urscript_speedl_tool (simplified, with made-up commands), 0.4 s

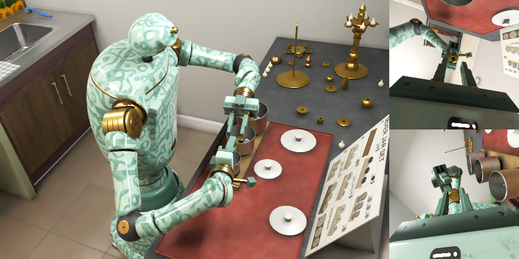R 44 850 948, 28 0 96, 0 100 0, 25. L 58 836 992, -27 34 -90, 96 -1 -29, 32. Base. Camera 1061, -6 63 77, 100 9 0

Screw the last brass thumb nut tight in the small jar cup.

right: speedl(in_tool([-0.009, 0.010, 0.021, -0.33, 0.00, -0.14]), a=5)
right: rq_move(253)
left: speedl(in_tool([0.020, 0.002, -0.064, 0.18, 0.25, 0.18]), a=5)
left: rq_move(181)
set_base([0.000, 0.000, 0.000])
